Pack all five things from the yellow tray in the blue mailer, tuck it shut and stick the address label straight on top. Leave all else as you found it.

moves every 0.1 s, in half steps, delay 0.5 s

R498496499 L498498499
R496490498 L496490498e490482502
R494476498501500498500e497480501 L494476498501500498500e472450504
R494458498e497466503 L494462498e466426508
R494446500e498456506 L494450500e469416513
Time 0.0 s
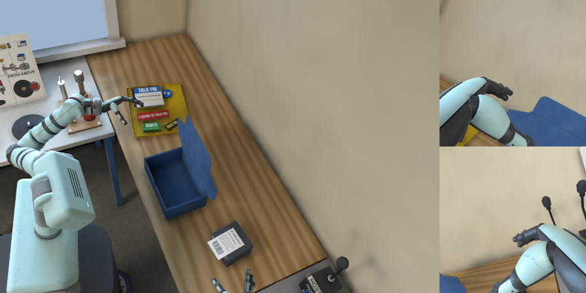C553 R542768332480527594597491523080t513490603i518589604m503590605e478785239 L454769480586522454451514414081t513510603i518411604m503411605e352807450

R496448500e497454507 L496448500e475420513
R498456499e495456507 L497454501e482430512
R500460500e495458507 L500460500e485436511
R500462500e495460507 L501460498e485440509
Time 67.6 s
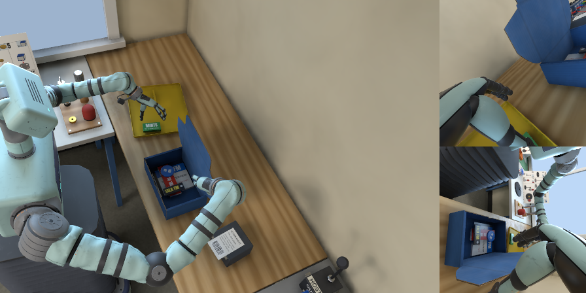C553 R525776409523588541412500548080t513490603i518589604m503590605e490758333 L467820519518593467402519501081t512510603i518410604m503410605e367791512

L492512514497492503500
hold
L499496497
hold
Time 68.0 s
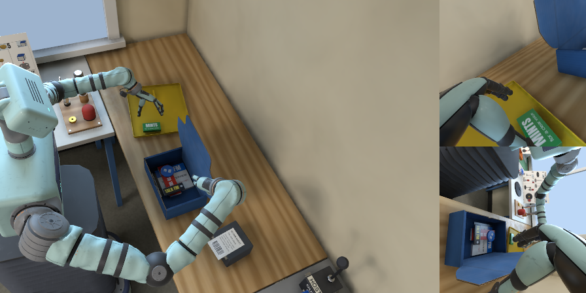C553 R525776409523588541412500548080t513490603i518589604m503590605e490758333 L463825529513589457401507487081t512510603i518410604m503410605e368788515

hold
hold
L499496497
L500496496
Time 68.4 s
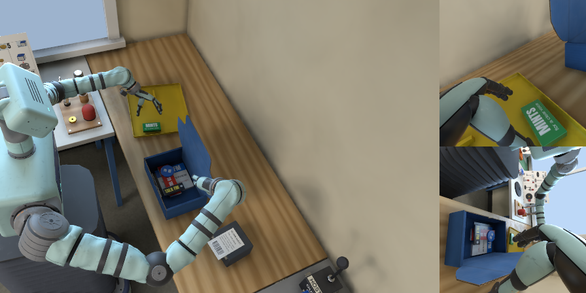C553 R525776409523588541412500548080t513490603i518589604m503590605e490758333 L462828532513588454402505482081t512510603i518410604m503410605e369789515

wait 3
Lt500501500i500499499
Lt500506497i500493496m500495498
Lt500513493i500485492m500488494
Lt499517489i500480487m500485491
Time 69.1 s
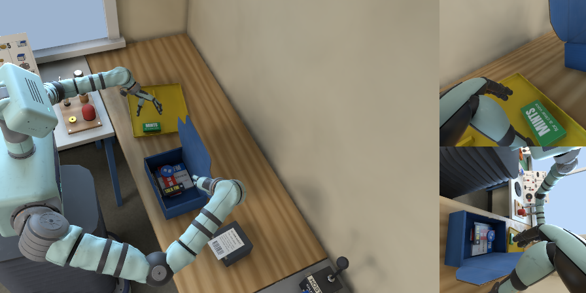C553 R525776409523588541412500548080t513490603i518589604m503590605e490758333 L462828532513588455402505482081t512510603i518410604m503410605e368789515

Lt500514489i500484489m500486490
Lt500510492i500489491m500490492
Lt500505495i500495495m500493494
Li500496495
Li500496495
Lt501500499
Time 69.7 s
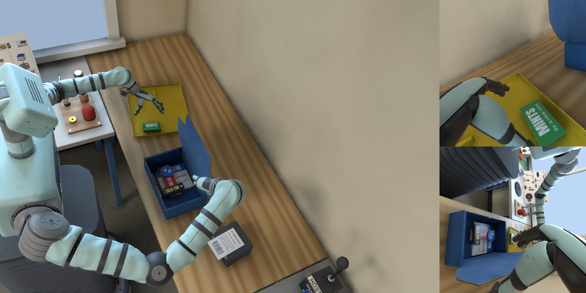C553 R525776409523588541412500548080t513490603i518589604m503590605e490758333 L462828532513588455402505482081t512524596i518398598m503398599e368789515

Li500499497
L500500489t501495505i500513509m500506505e503510493
L504508476t500490509m500512509
L508514464500498500500t500489509i500512509m500512509
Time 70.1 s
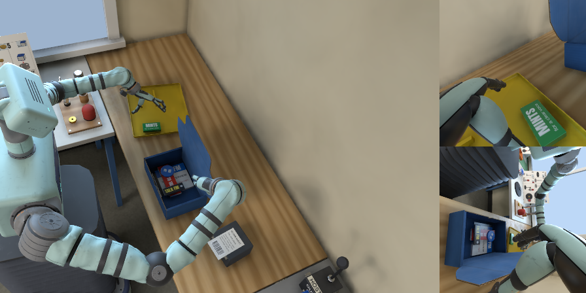C553 R525776409523588541412500548080t513490603i518589604m503590605e490758333 L462828532513588455402505482081t512531589i518392593m503390591e368789515

L511520459t500491506m500511507
L508522464i500504502m500505503
L505520478t500496502m500504502
L502518490t500499501i500502501m500501500
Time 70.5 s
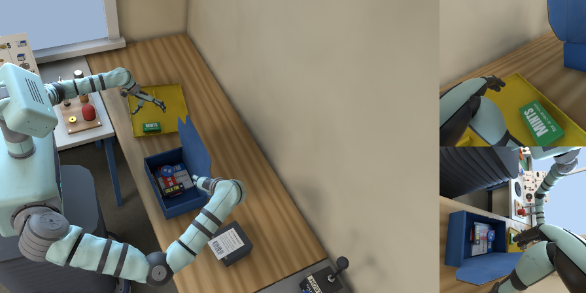C553 R525776409523588541412500548080t513490603i518589604m503590605e490758333 L462829531513588455402505482081t513529591i518395594m503392593e368789514

L499518497t500503498i500504502m500503501
L498520499t500503499i500500501m500500501
L499518497t500499501m500499500
L499512497t500495502i500502500m500501500
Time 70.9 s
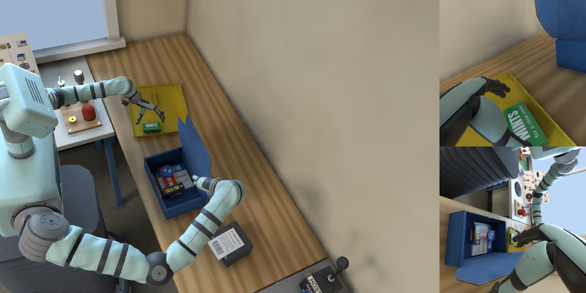C553 R525776409523588541412500548080t513490603i518589604m503590605e490758333 L464834523513588455402505481081t513519599i518404600m503404602e368793511

Lt500498500i500500499m501500500
L498498499t500498500i500500499
Lt500497502i500501501m500502501
Lt500491505i500508504m500508503
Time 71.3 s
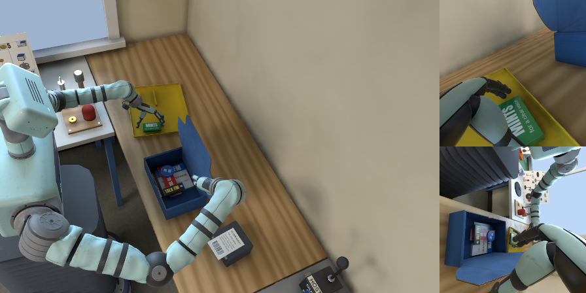C553 R525776409523588541412500548080t513490603i518589604m503590605e490758333 L464839523513588454402505481081t513520599i518406602m503405603e369795509

Lt500490505i500510504m500512503
Lt500488503i500511503m500511502
Lt500490501i500508501m500506500
Lt500499500i500501500m500505500
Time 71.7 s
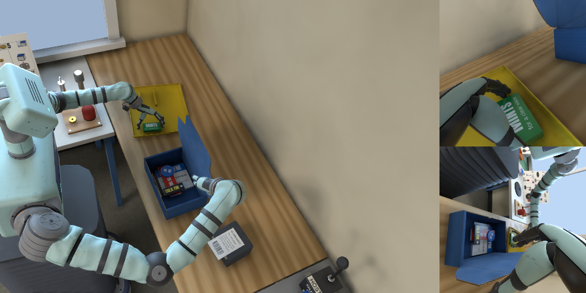C553 R525776409523588541412500548080t513490603i518589604m503590605e490758333 L464841523513588455402505481081t513516600i518406601m504405602e370796509

Lt500503499i500502500m500501500
Lt500498501i500505501m500502500
Lt500491503i500507502m499502501
hold
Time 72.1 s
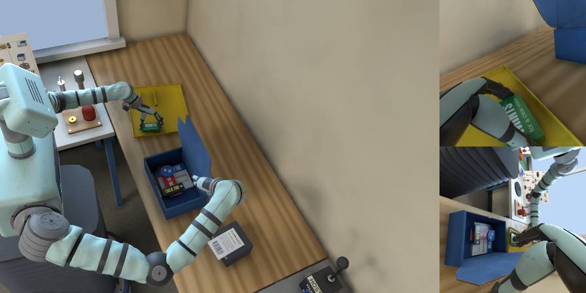C553 R525776409523588541412500548080t513490603i518589604m503590605e490758333 L464840523513588455402505481078t513507604i518416605m504416605e370796509

Lt500487503i500510501m499507500
Lm500507500
L499498497
hold
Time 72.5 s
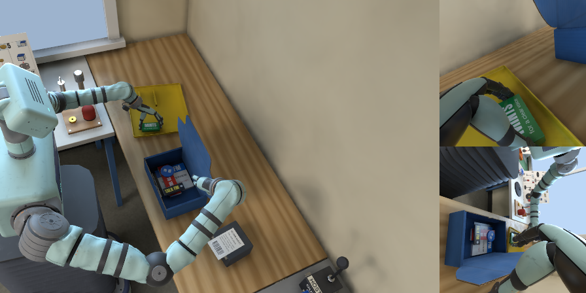C553 R525776409523588541412500548080t513490603i518589604m503590605e490758333 L464841523513588455402505481079t513508604i518418605m504417605e370796509

Lm500505500
L499496497
L499480497
L499460497
L501436492500498500500
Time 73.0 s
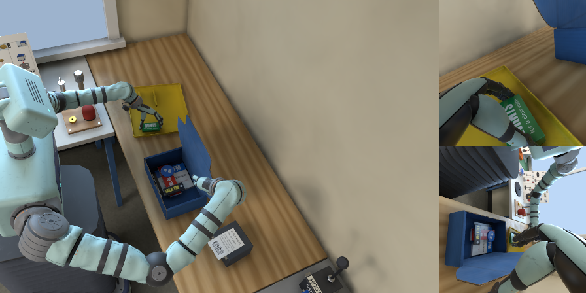C553 R525776409523588541412500548080t513490603i518589604m503590605e490758333 L464840523513588455402505481077t513508604i518418605m504418605e370796509

L505418483500496500500
L511428463501496498500e493484512
L517446444501496498500e500498500
L522456425498494499500e509504499
L528460412498494499500e519508497
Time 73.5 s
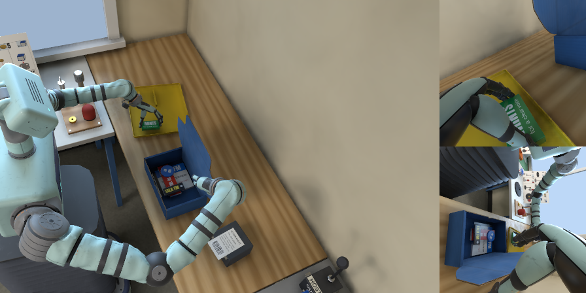C553 R525776409523588541412500548080t513490603i518589604m503590605e490758333 L464835522513588455402504481077t513508604i518419605m504418605e369794510

L533464405498494499500e530516491
L536468402500494500500e541522485
L538478403500494500500e551530476
L540486404498494499500
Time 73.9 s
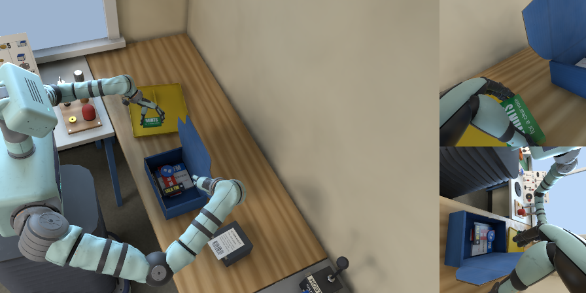C553 R525776409523588541412500548080t513490603i518589604m503590605e490758333 L468821513515589456403505477077t513508604i518419605m504418605e366790513

L542492403498494499500t501487503
L545496402500494500500
L545496402500494500500
L544498404501494498500e567532432
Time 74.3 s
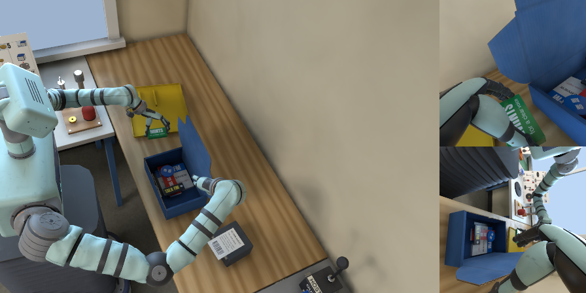C553 R525776409523588541412500548080t513490603i518589604m503590605e490758333 L475814492517589457404505472077t513508604i518419605m504418605e372794511

L544498404501492498500
L544498404500492500500
L543500407500494500500
L538502414501494498500
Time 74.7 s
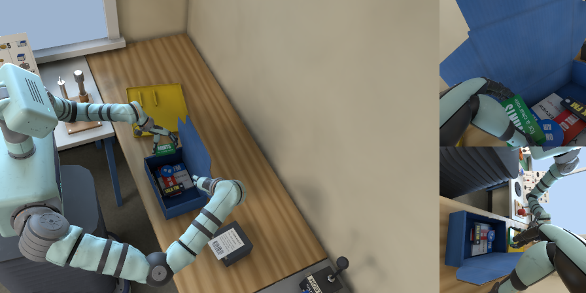C553 R525776409523588541412500548080t513490603i518589604m503590605e490758333 L486814471519588457406504467077t513508604i518419605m504418605e386801503

L535508421501494498500e544502447
L532516427498496499500e546488473
L523520445498496499500e539482499
L514520467e527484509
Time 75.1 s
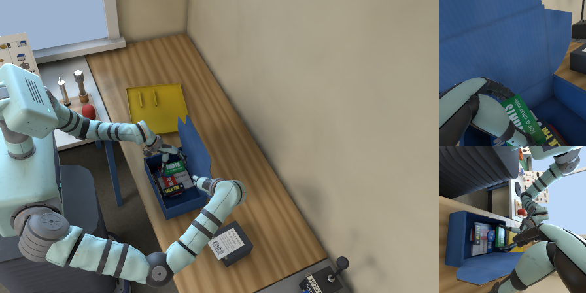C553 R525776409523588541412500548080t513490603i518589604m503590605e490758332 L496814449521588458408504462077t513508604i518419605m504418605e400807487

L505512487e514492508
L499502497e505496504
L497498501500500500500
L497496501
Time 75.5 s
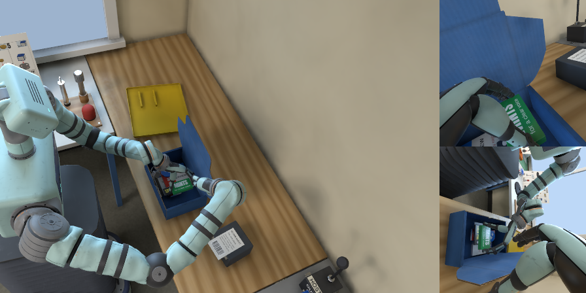C553 R525776409523588541412500548080t513490603i518589604m503590605e490758332 L504817432523588459409505458077t513508604i518419605m504418605e411807476

hold
hold
hold
L497498503
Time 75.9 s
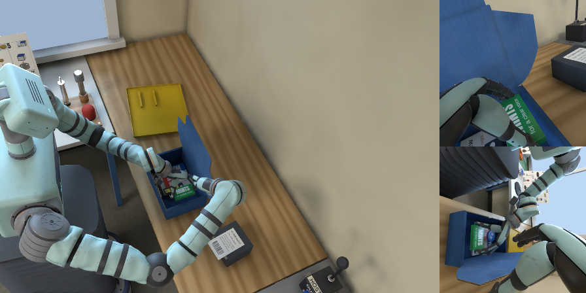C553 R525776409523588541412500548080t513490603i518589604m503590605e490758332 L506820429524588459410505458077t513508604i518419605m504418605e415805477

hold
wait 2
L499514502
L502534501
L504550502
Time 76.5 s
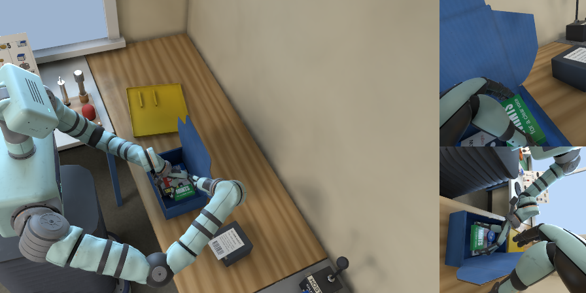C553 R525776409523588541412500548080t513490603i518589604m503590605e490758332 L506820429524588460410505457077t513508604i518419605m504418605e415805477

L504560502500498500500
L499558502
L497550501i499508501e496502505
L497538501
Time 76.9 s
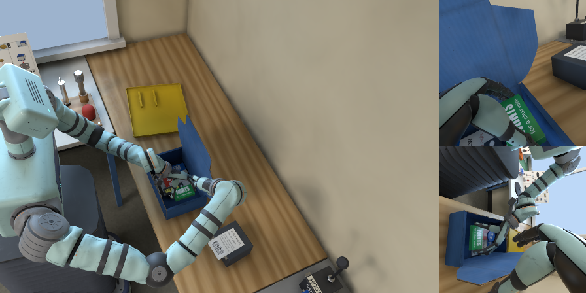C553 R525776409523588541412500548080t513490603i518589604m503590605e490758332 L506822429524588459410505458077t513508604i518419605m504418605e414805477

L499522502t500490502i499506500m500504500
L497510501t500497501i500502500m500501500
Lt500501500i501500500m500499500
Lt500501499i501499500m500499500
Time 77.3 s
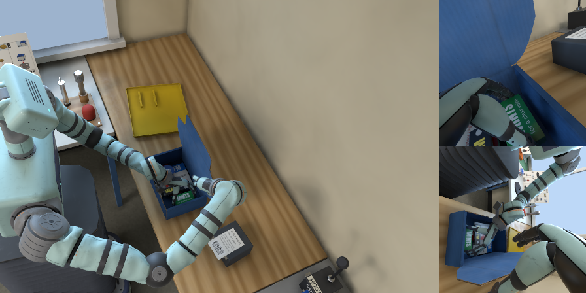C553 R525776409523588541412500548080t513490603i518589604m503590605e490758332 L507836429524588460410505457077t513508604i518419605m504418605e412806476

Lt500502499i500498500m500498500
Lt500502499i500498501m500497500
Lt500504498i500497500m500496500
Lt500502499
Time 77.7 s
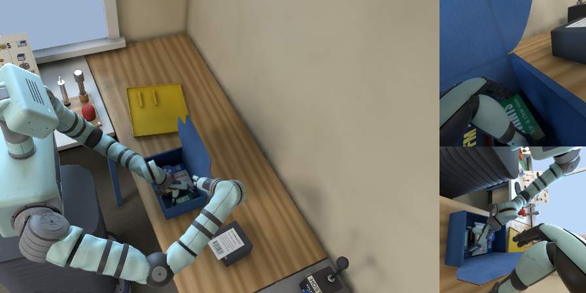C553 R525776409523588541412500548080t513490603i518589604m503590605e490758332 L507841429524588460410505457078t513508604i517418605m504418605e412807477

Lt500500501
Rt500502501i500498501m500497500 L498494499t499498501i500496499m500497500
Rt500508501i500492501m500492500 L498476499
Rt500511501i500489501m500488500 L497454501501502498500
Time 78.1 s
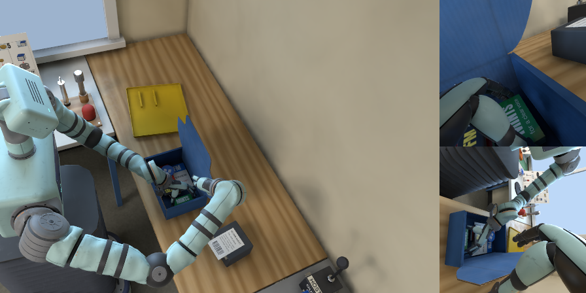C553 R525776409523588541412500548080t513490603i518589604m503590605e490758332 L507841429524588460410505457081t514511603i518414605m504415605e412807477

Rt500512500i500488500m500488500 L497440501504510495500i500497499
Rt500509500m500493500 L500432500509520493500
Rt500509501i500495501 L500428500512526492500e527472539
Rt500503500i500498500m500498500 L497428503515530491500e527466546
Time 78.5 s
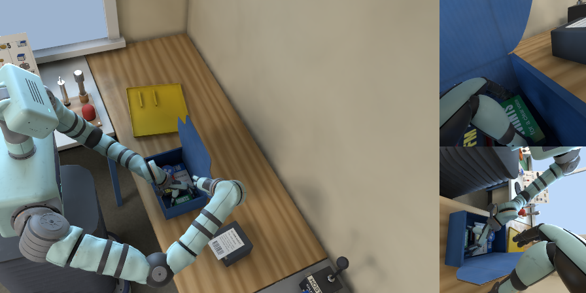C553 R525776409523588541412500548080t513491604i518588605m503588605e490758332 L507840429524588460410505457081t513512603i518415606m504412605e412807477

Rt500505500i500497500 L492430510515530489500e521464550
Rt501516498i500490499m500495499 L487434516515530489500t500498501i500502501m500502500e515462554
Rt499500500i500499500m500497500 L483446519515532491500t500494502i500503501e510464554
Rt500497500 L483458521515532491500t500497501i500502501m500503500e505462552
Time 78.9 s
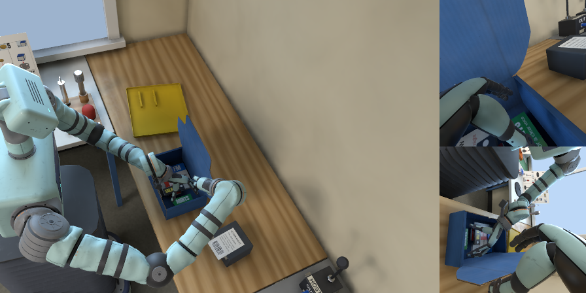C553 R525776409523588541412500548059t513504604i518575605m503576605e490758332 L507827429523589462406510467081t513510603i518411604m504411605e413805480

Ri500504500 L484464524515532491500i500502500m500501500e499460554
Rt500496500 L482466527515532491500t500495501i500505501m500503500e497456555
L479468530514530488500t500497500i500504500m500505500e492456555
L476466531514530488500t500496500i500501499m500506500e488452556
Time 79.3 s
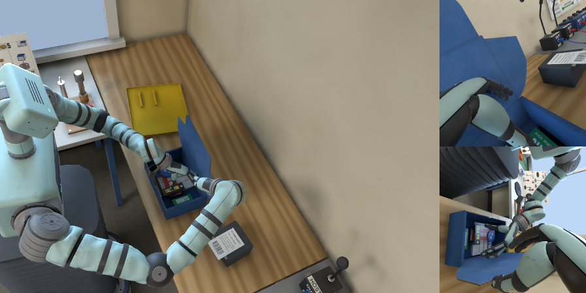C553 R525776409523588541412500548044t513514604i518569605m504573605e490758332 L505812432523592467403521491081t513509604i518412605m504411605e418797491

L474466532515532491500t500497499i500498498m500506500e487448553
L475466535515532491500t500497499i500499498m500506500
L477468536515532491500t500497500i500502498
L477470536515532489500t500496500i500497499m500502500
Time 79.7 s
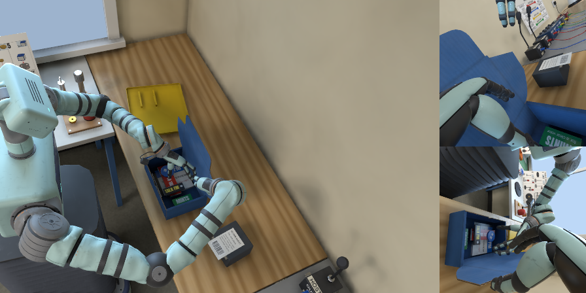C553 R525776409523588541412500548051t513508605i518572605m504572605e490758332 L501805438522594473406528518076t513504605i518419607m504414605e418789502

L478470537515532489500i500496499m500502500
L480470537515532491500t500495500i500502499m500505500
L484472539515530491500t500495500i500510499
L490474539515530489500t500497500i500499500m500501500
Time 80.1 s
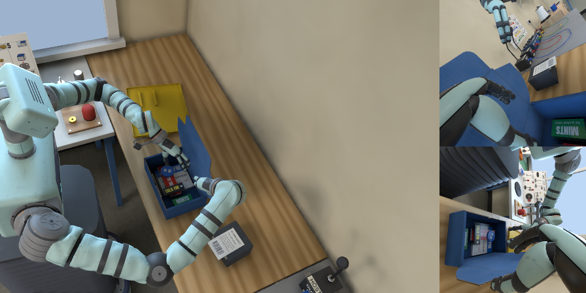C553 R525776409523588541412500548052t513507605i518572605m504572605e490758332 L496798446524595478415532543066t513500604i517421607m504421605e414778514

L494478541515532489500t500492500i500501501m500503500
L495478543515532491500t499500500i500502500m500500501
L499480545516532492500t500496500i500508500m500502500
R497498501t500497500i500503500m500502500 L501482544517532490500t500494500i500509500m500503500
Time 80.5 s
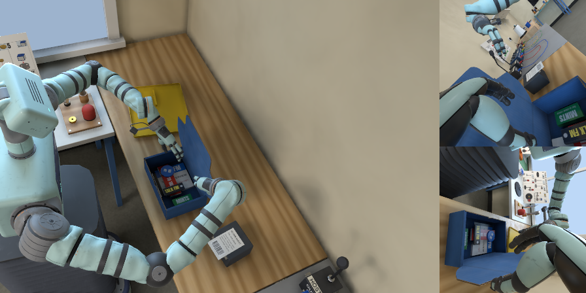C553 R525776409523588541412500548052t513507605i518572605m504572605e490758332 L492792454528595483431532565060t513496604i517421605m504425605e409765523

R500502511t500491500i500508500m500508500 L505484545515532489500t500502500i501500500m500501500
R503508523t500497500i500502500m500502500 L507484546515530489500i500499500
R506512528t500494500i500505500m500506500 L510486545515530489500
R505512530t500498500i500502500m500502500 L510488543517532490500
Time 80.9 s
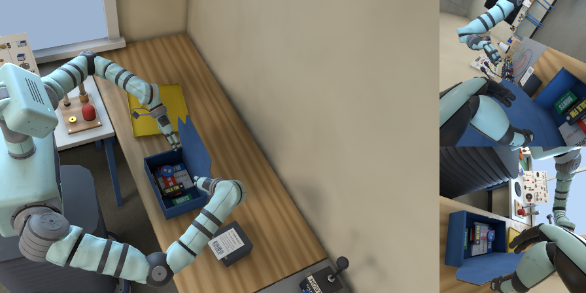C553 R525776409523588541412500548052t513507605i518572605m504572605e490758332 L491787464532594487452528583052t513491605i517425606m504427605e406756527

R505512530 L508488538517532490500
R507512531t500502500i500497500m500497500 L508488534515530489500
R505512530t500503500i500498500m500499500 L509490532515528491500
R506512528t500512501i500492501m500496500 L511494531514524493500
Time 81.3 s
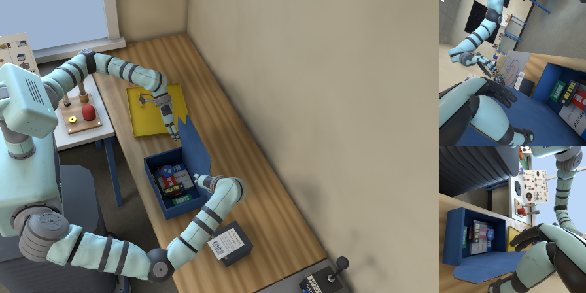C553 R526778413523588541412500548061t513502605i518576605m503576605e490758335 L493784474537592490476520595051t513492605i518428606m504429605e406755528

R505510526t500503500i500497500m500496500 L518502520514522493500
R503510523t500503500i500496500m500495500 L522508509512520492500
R501504513t500500499 L514506502506512496500
R499498502t500509500i500495500m500496500 L504500500503504499500
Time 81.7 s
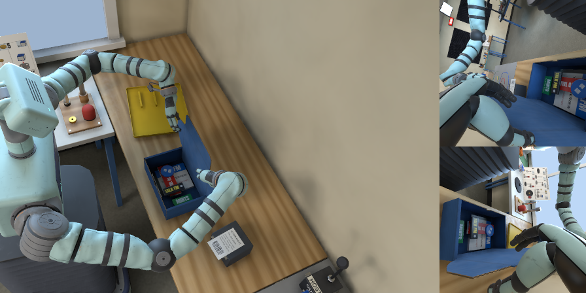C553 R528781420522588541412500548064t513501605i518577605m503577605e490759343 L495782483543590491501510600052t512493605i517428606m504429606e409754527

Rt500499500i500499500m500499500
Rt500506500i500496500m500497500
Rt500496500i500502500m500501500
hold
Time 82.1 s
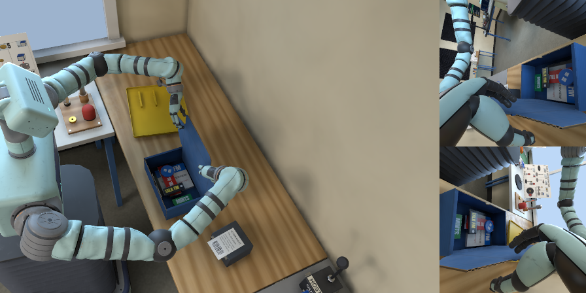C553 R529785426522588541412500548054t513506605i518572606m504573605e490759350 L500784488546588491518501598052t512493605i517428606m504429606e415754524

L499498497
hold
L498496495
hold
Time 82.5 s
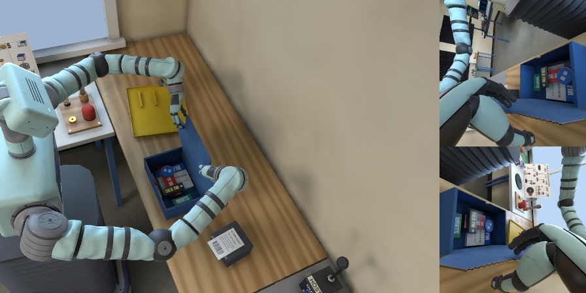C553 R529784426523588541412500548047t513510605i518569606m504570605e490759350 L500784488546588491518500598052t512493605i517428606m504429606e416754524

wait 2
R499510497 L498510499
R497524497500502500500 L500524500
R496528498 L501530498
R498530499 L501528498
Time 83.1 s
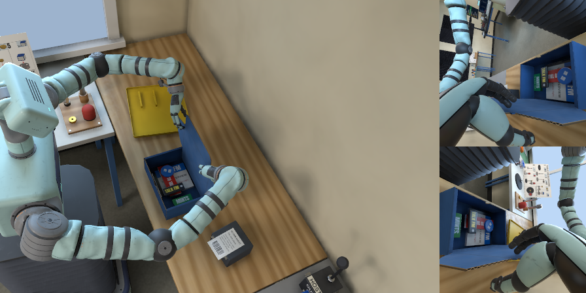C553 R529784426523588541412500548052t513507605i518571606m504572605e490759350 L500784487546588491518500598052t512493605i517428606m504429606e416754524

R501526498 L500526500
R499522497500502500500 L498522499
R493510495500512500500 L495510496501490498500
R487500495500522500500 L490500494501478498500
